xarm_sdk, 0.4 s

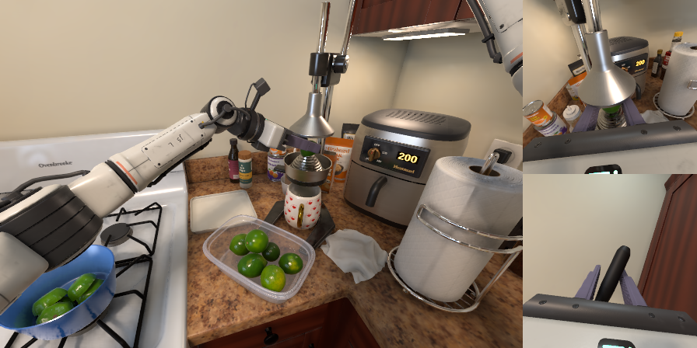R 778 -197 1609, 91 27 31, 22 -96 18, 44. L 698 -129 1175, 41 -82 -39, -90 -45 0, 45. Base. Head 0 29. Camera 161 0 1378, 88 0 -48, 0 -100 0
right.set_servo_cartesian([777.9, -197.1, 1609.0, 30.7, -69.2, 164.0])
right.set_gripper_position(293)
left.set_servo_cartesian([698.2, -129.3, 1174.9, 180.0, -66.9, -63.5])
left.set_gripper_position(300)
base.move(0.0, 0.0, 0.0)
head.move(-0.3, 28.5)

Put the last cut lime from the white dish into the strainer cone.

right.set_servo_cartesian([778.2, -197.3, 1608.7, 30.7, -69.0, 164.0])
left.set_servo_cartesian([698.8, -129.4, 1174.2, 179.9, -66.9, -63.4])
left.set_gripper_position(401)
base.move(-0.2, -0.1, 0.0)
